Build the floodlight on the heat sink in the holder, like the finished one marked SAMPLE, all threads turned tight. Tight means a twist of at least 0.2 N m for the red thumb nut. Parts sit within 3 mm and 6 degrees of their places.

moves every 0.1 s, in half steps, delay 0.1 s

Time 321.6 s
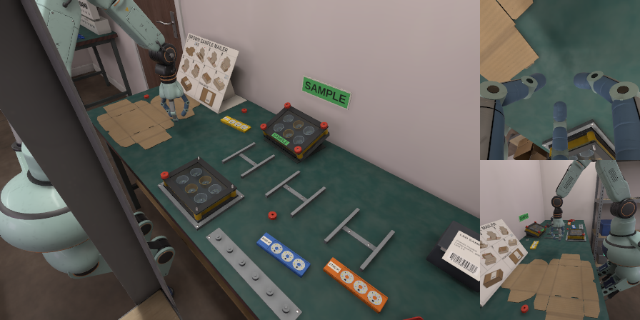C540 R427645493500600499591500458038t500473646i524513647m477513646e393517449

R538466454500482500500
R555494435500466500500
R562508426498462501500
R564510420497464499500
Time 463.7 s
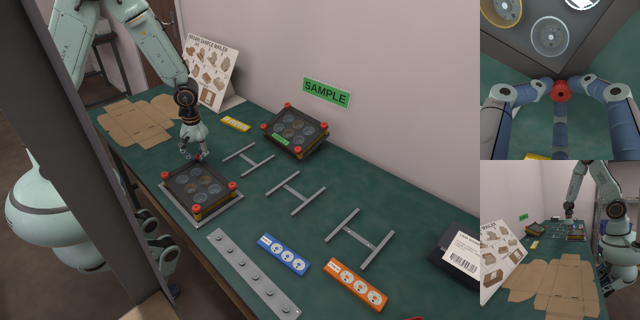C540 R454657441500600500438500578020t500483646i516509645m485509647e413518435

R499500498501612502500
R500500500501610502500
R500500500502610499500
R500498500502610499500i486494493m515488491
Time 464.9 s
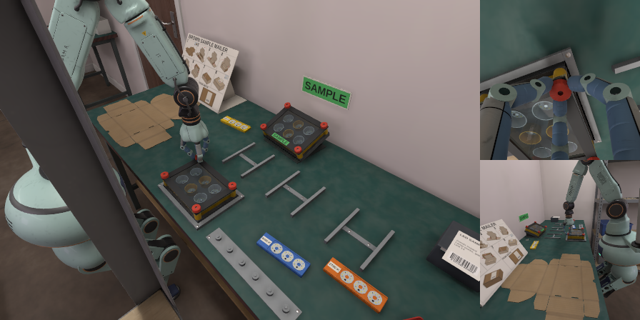C540 R454657441500600500596500473020t500482646i517508645m485508646e413518435

R503500501502612499500
R502500499500612500500
R502498499500610500500
R502500499502610499500
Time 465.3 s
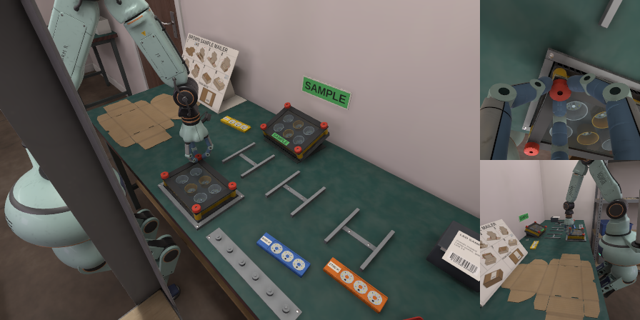C540 R453657441500600500544500410020t500482646i517508645m485508646e413518435

R502500499502610499500i486496493m514489491
R502498499502610499500
R502500499502610499500
R502500499500610500500i488495494m514490492
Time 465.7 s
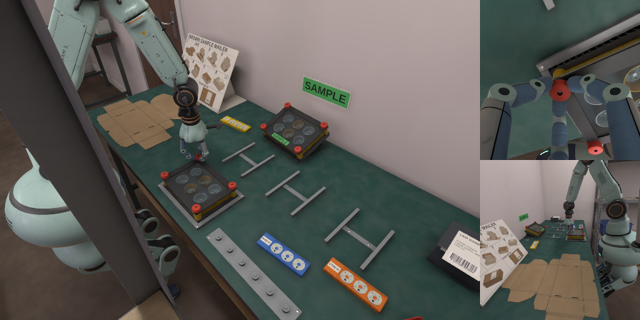C540 R454657441500600500463500407020t500482646i516509645m484508646e413518435

R502498499500610500500t500506498i494497498m507495497
R502498499502608499500t500499500i501500500m500500501
R501498497502554499500t500497500i502501500m499501500
R499500498500464500500t500495500i504502500m497502499
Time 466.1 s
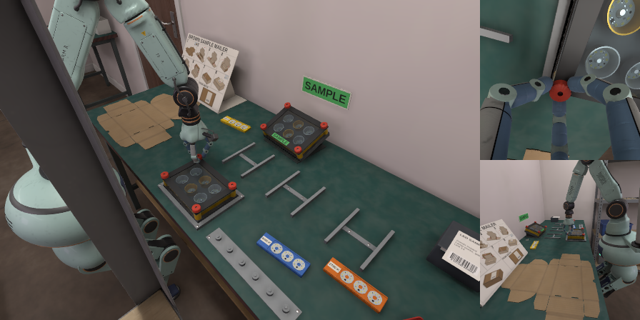C540 R454657441500600501409501459022t500481647i517509646m483509648e413518435

R500500500498406501500
R500500500497390499500i501501500
R500500500499390498500i499500500
R500500500500390500500t500499500i500500501m498502500
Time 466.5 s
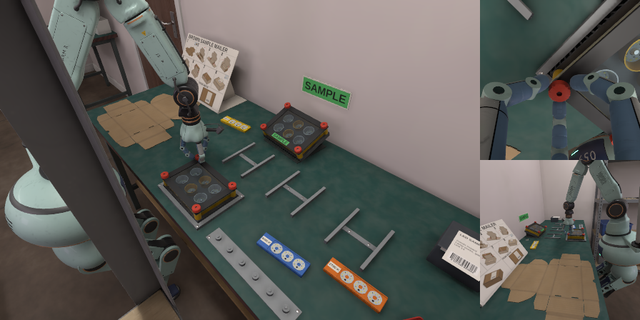C540 R454657441500600500453500412029t500477647i519511645m480510646e413518435

R500500500498390501500i501501501
R500500500498390501500t500499500i502501501
R500500500500390500500
R500500500500390500500
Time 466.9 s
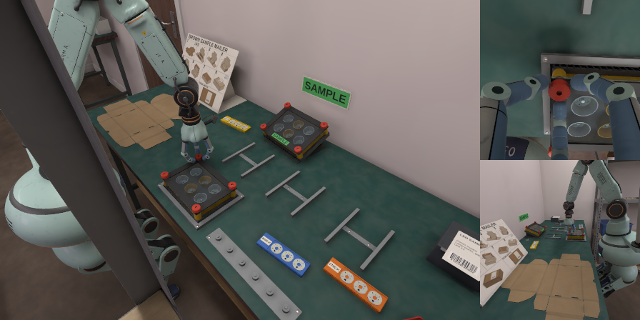C540 R454657441500600500534500406031t500476647i520512646m479512646e413518435

R500500500499390498500
R500500500499390498500
R500500500500392500500
R500500500498390501500
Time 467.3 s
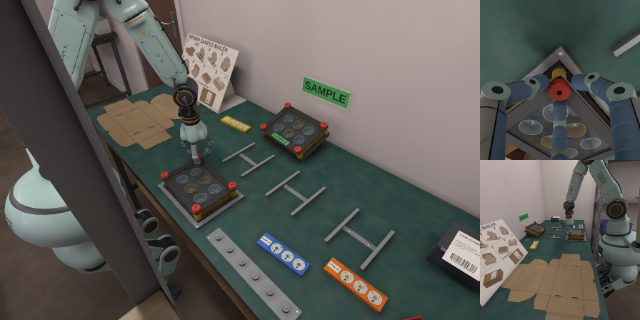C540 R454657441501600500593500463032t500476647i521512646m479512646e413518435

R500500500498390501500
R500500500500390500500
R500500500500390500500
R500500500499390498500
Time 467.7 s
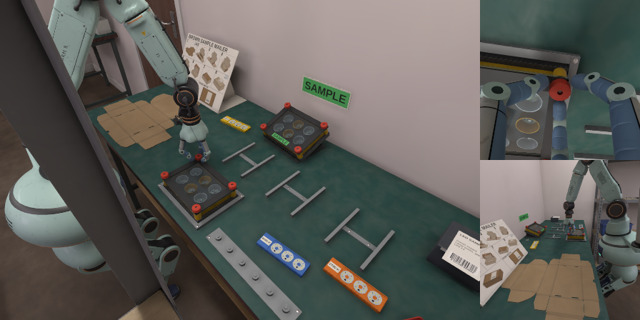C540 R454657441500600501590500544032t500476647i521512646m479512646e413518435

R500500500499390498500
R500500500497390499500
R500500500498392501500
R500500500498390501500
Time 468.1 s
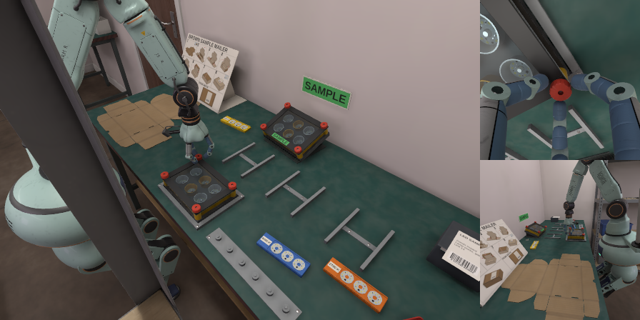C540 R454657441500600500527499596032t500476647i521512646m479512646e413518435

R500500500499390498500
R500500500499390498500
R500500500498390501500
R500500500498390501500
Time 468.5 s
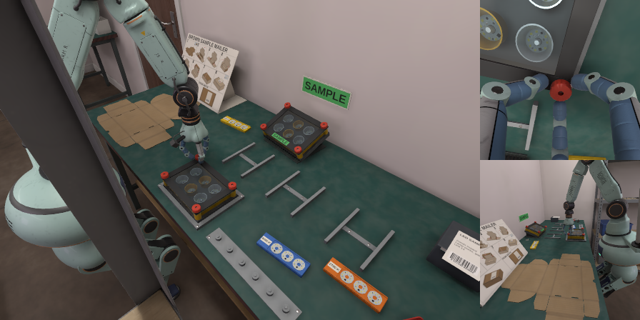C540 R454657441500600500447500585032t500476647i521512646m479512646e413518435

R500500500499390498500
R500500500499390498500
R500500500500418500500
R500500500500462500500
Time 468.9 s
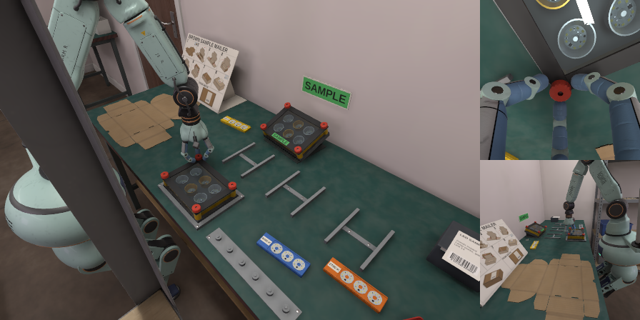C540 R454657441500600500402500520032t500476647i521512646m479512646e413518435

hold
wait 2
Rt500505500i496498500m504498500
R497498499
Rt500505500i496498500
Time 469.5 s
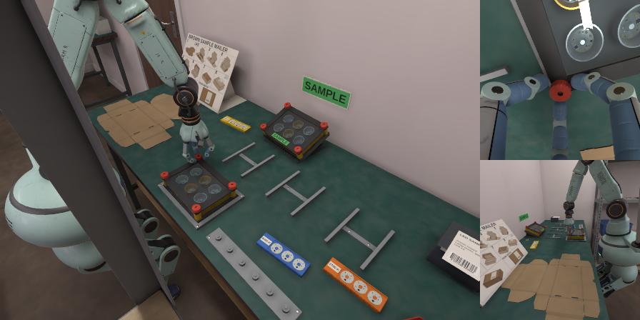C540 R454657441500600501401500512031t500477647i520512647m479512646e413518435

R500500500t500505500i496498500m504498500
Rt500501500i496498500m504498500
Ri496497500m500500501
Rt500506497i493496496m507496496
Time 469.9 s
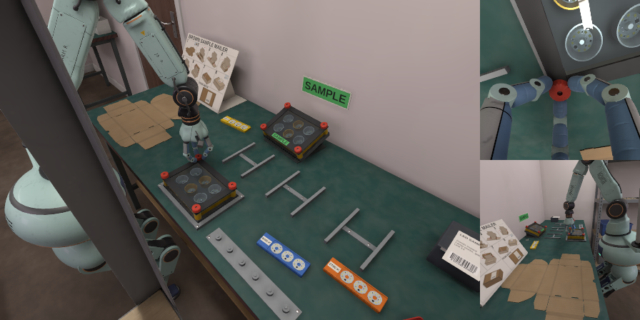C540 R454657441500600501401500512022t500481647i516510647m483510647e413518435

Rt500513494i486492492m514491492
R500502500500508500500
R500500500500544500500
R500500500500584500500
R500500500501602502500t500512495i486492492m514491492
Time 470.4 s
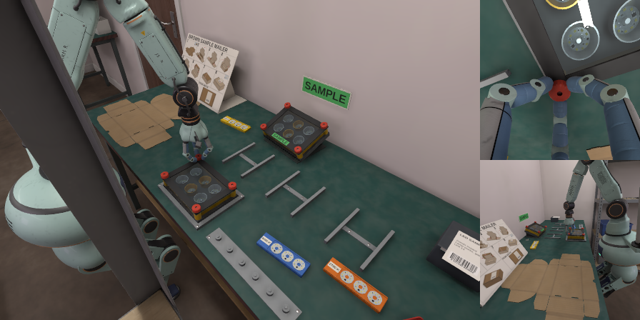C540 R454657441500600500404500526020t500482646i515509646m484510646e413518435

R500500500503604501500t500514494i484491491m516490491
R500500500502606499500t500515493i482490489m518489489
R500500500500606500500t500516492i481489488m519488488
R500500500501604502500
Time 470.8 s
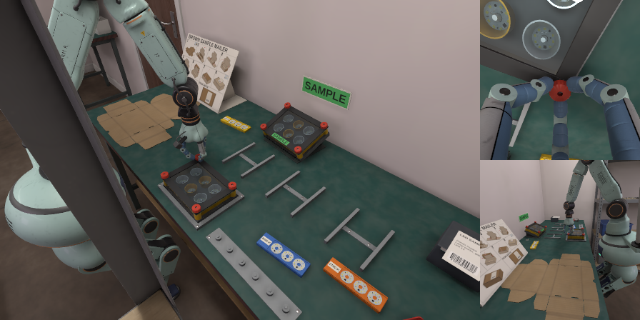C540 R453657441501600501451500587019t500483646i515509646m484510646e413518435

R502500499501604502500
R502500499500606500500
R500500500502608499500
R500500500502606499500t500515493i480489488m517487489
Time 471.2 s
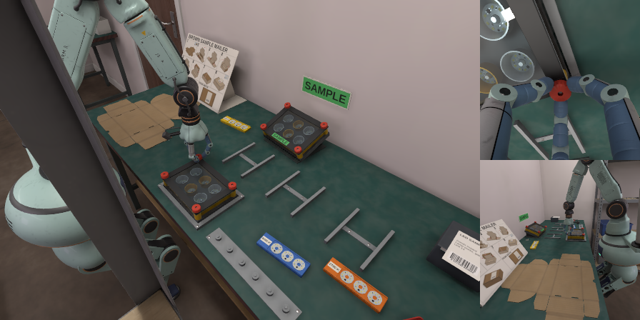C540 R453657441500600500528500596019t500483646i515509646m485510646e413518435

R502500499501606502500
R502500499501604502500
R502500499502604499500
R501500497502606499500
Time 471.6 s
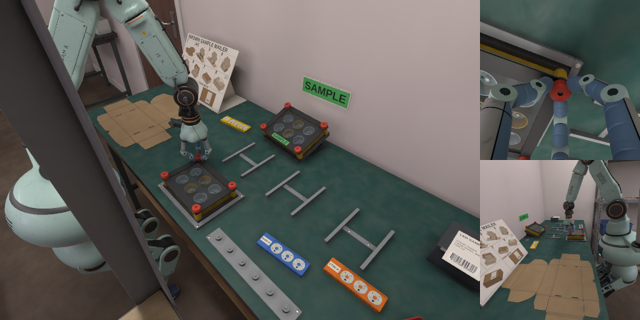C540 R453657441499600500588500547019t500483646i515509646m485510646e413518435

R501500497500602500500
R501500497500588500500
R499500498500572500500
R499500498500566500500
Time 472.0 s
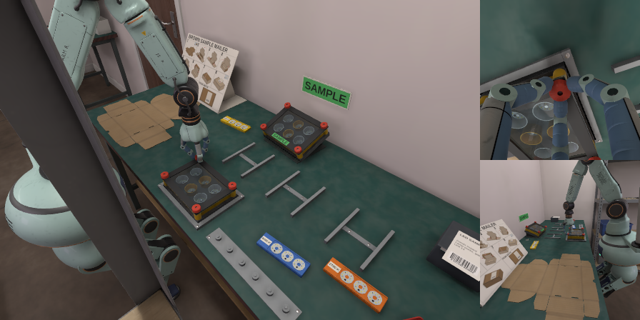C540 R454657441500600500597500474019t500483646i515508646m485510646e413518435

R499500498500564500500
R499500498500562500500
R499500498500562500500
R499500498500564500500
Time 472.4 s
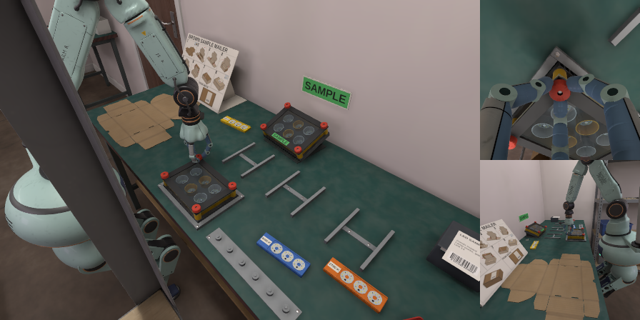C540 R454657441500600500573500432019t500483646i516508646m485510646e413518435

R499500498500564500500i479491488m516487490
R499500498500562500500
R499500498500564500500
R499500498500564500500
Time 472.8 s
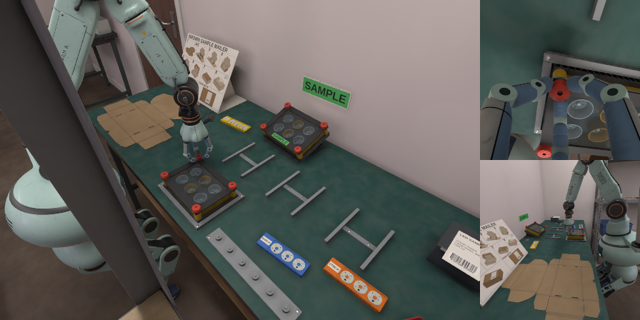C540 R454657441500600500533500406019t500482646i515508646m485509646e413518435

R499500498500564500500
R499500498500562500500
R500500500500484500500
hold
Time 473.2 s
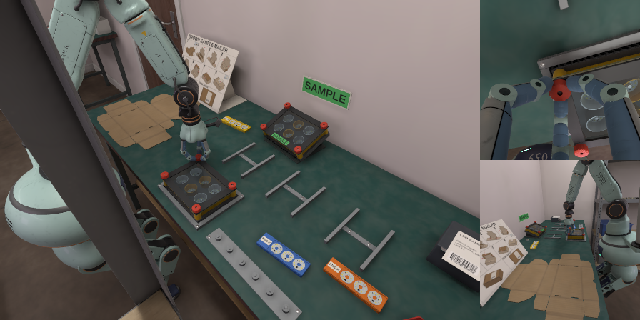C540 R454657441500600500485500401019t500482646i516507646m485510646e413518435

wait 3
Rt500519490i478487485m521486486
Rt500525485i471482477m529482479
Rt500526484i470482475m530482477
Ri470482476
hold
R500500500500502500500
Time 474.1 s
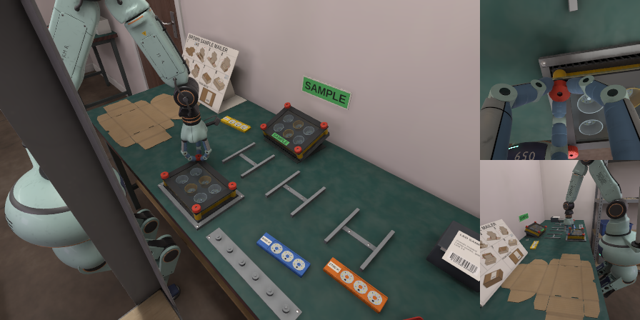C540 R454657441500600500504500400018t500483646i514509645m484508646e413518435

R500500500500514500500
R499500498500526500500
R499500498500532500500
R500500500500532500500
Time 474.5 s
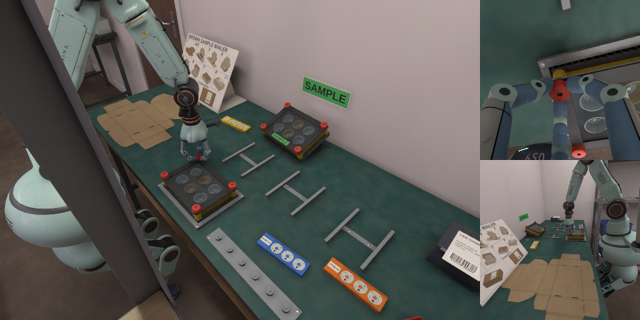C540 R454657441500600500491500400018t500483646i515508646m485510645e414518435

R500500500500534500500
R502500499500532500500
R502500499500524500500i466486476m526478479
R499498498500516500500i466488476m525476478
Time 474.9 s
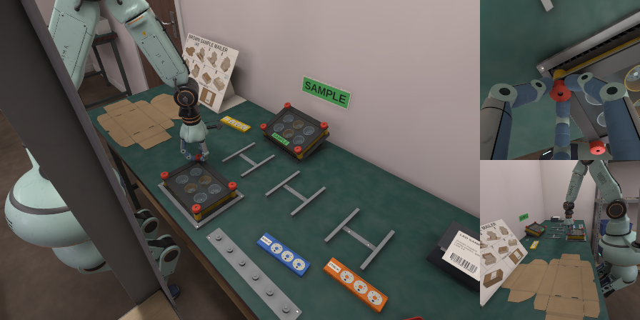C540 R454657441500600500469500405018t500483646i516505645m487513645e414518435

R500498500500512500500t500520489i472492483m519478484
R500500500500512500500t500521489i472493483m519477484
R500500500500512500500t500523487i469492480m522475481
R498498501500512500500t500526484i466491476m525473477
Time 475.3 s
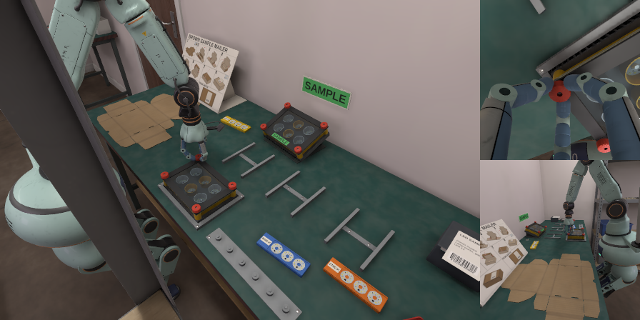C540 R454657441500600501459500409018t500483646i516504645m487513645e414518435

R498498501500520500500m524472477
R498500501500528500500
R498500501500524500500t501525485i465492477m524471477
R498498501500518500500
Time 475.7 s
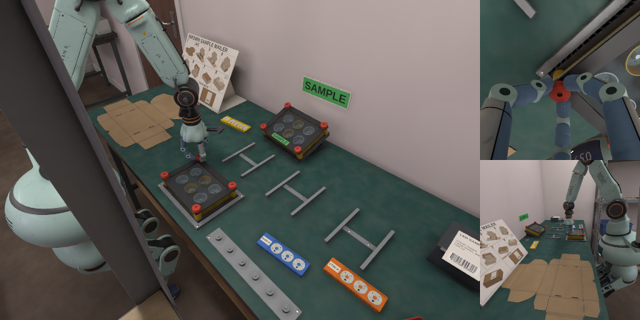C540 R454657441500600501446500416018t500483646i516504645m487513645e414518435

R498498501500514500500t501525485i465493477m523470477
R498500501500512500500
R498500501500512500500t501525485i465494477m523469477
R500500500500500500500
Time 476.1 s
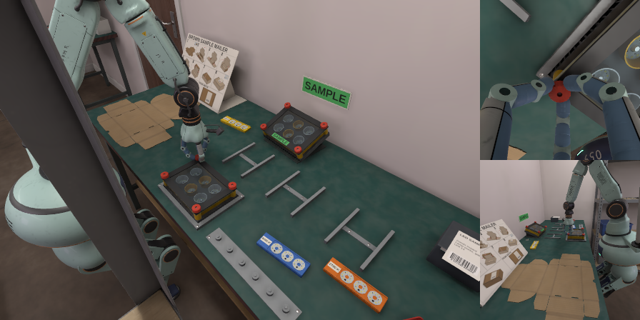C540 R454657441500600501438500421018t500483646i515504645m486513645e414518435

Rt501526484i464495477m522468476
hold
hold
hold
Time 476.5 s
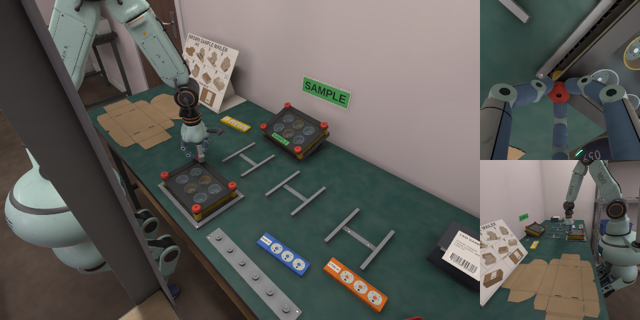C540 R454657440500600501440500420018t500483646i512508645m482510646e414518435

Rt501525485i468492478m527471475
R500500500500500500500
hold
hold
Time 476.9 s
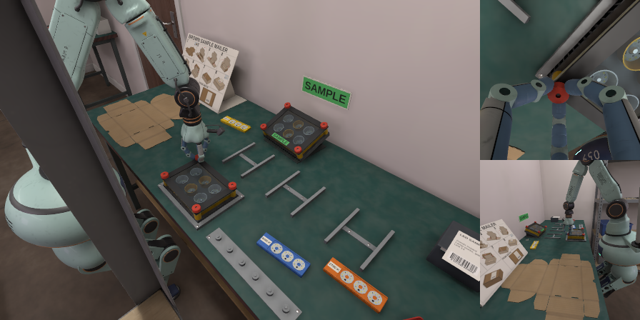C540 R454657440499600501441500420018t500483646i511508645m481509646e414518435

Ri470491479m528473475
hold
R500500500500500500500
Ri472490480m529474475
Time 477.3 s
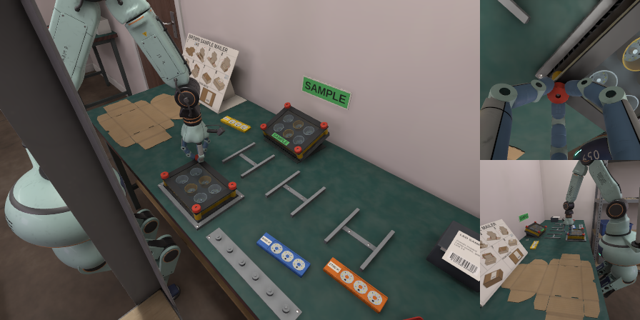C540 R455657440499600501441500420018t500483646i510509645m480508646e414518435

hold
hold
R500500500500500500500
Ri474489481m531475474
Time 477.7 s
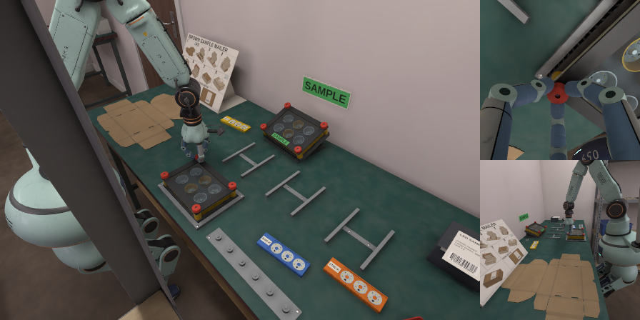C540 R455657440499600501441500419018t500483646i509509644m479508646e414518435

hold
Ri475489482m532476475
R498500501499500498500t500519490i482492488m525483484
R497500503499494498500t500506498i494497497m508494497
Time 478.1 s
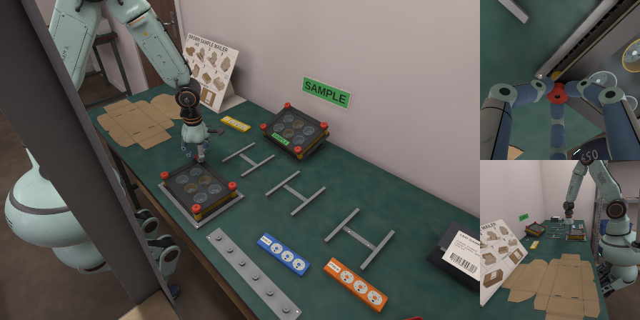C540 R455657440499600501442500419019t500483646i509509644m479508646e414518435

R494500507499488498500t500499500i501501500m499500500
Rt500497500i502501500m497501500
R496498501t500495499i504502499m494502500
R498482501t500492500i508503500m493505500
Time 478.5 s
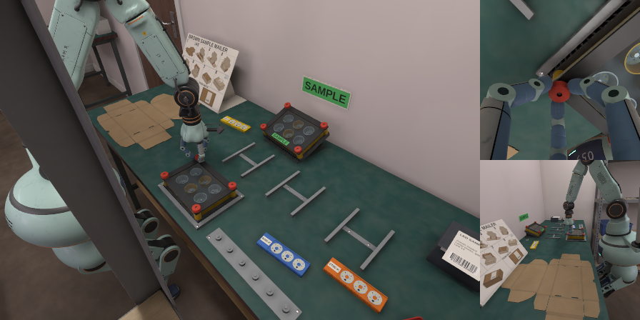C540 R454657441500600500446500416024t500481646i514511646m478508646e414518435

R500462500t500492500i510504500m496505500
R497444499500498500500t500485501i518508501m491509500
R493432498i514506501m493507500
R479422495t500491500
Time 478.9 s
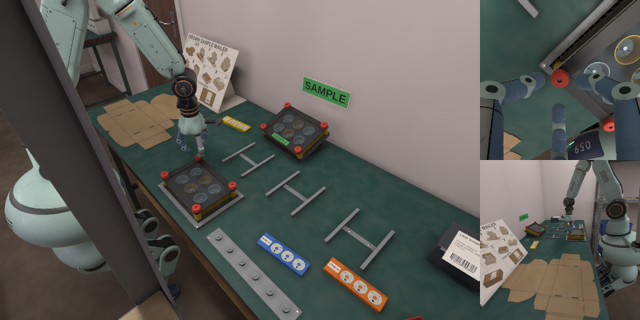C540 R453648441500600501447501415048t500468647i527517646m471515647e407514433

R462420491
R444426487i501500500
R437436485
R444450487
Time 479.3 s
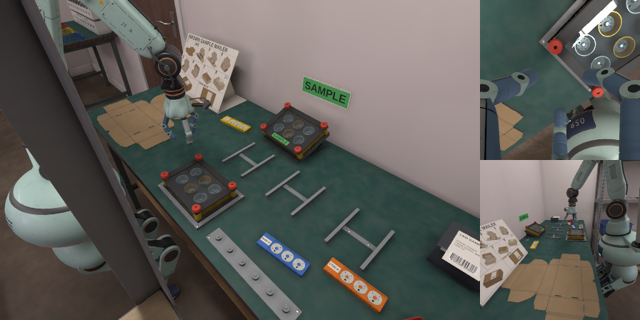C540 R444631439501600501447501415060t500462646i533519646m467519647e388506428

R460466491
R480484497
hold
R500500500
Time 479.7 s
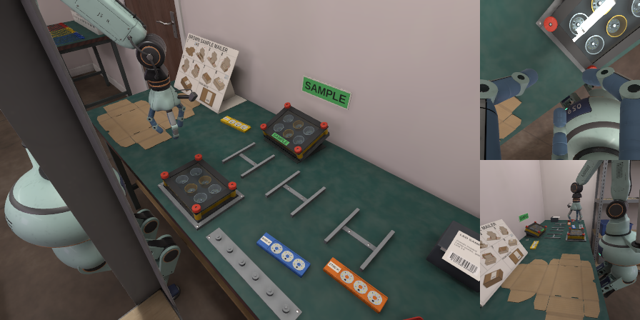C540 R437625437500600501447501415060t500462646i533519646m467519647e374504425

hold
hold
hold
hold
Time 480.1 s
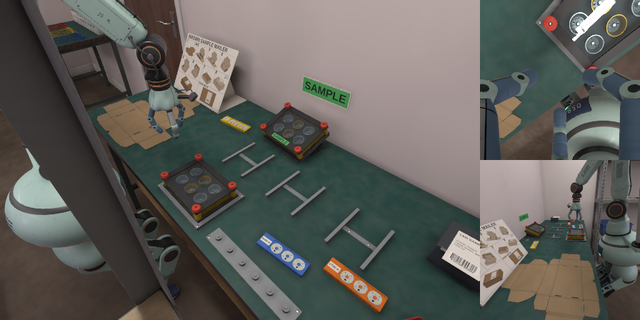C540 R437625437500600501447500415060t500462646i533519646m467519647e374504425

hold
hold
hold
hold
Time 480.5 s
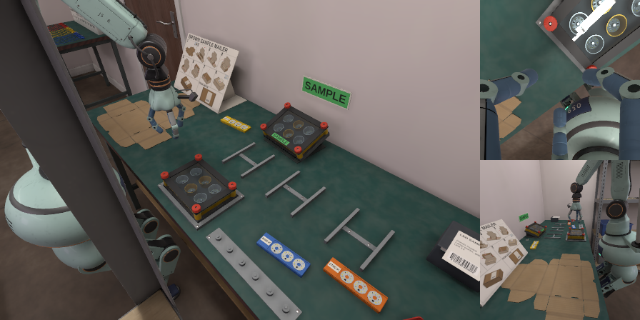C540 R437625437500600501447500415060t500462646i533519646m467519647e374504425

done
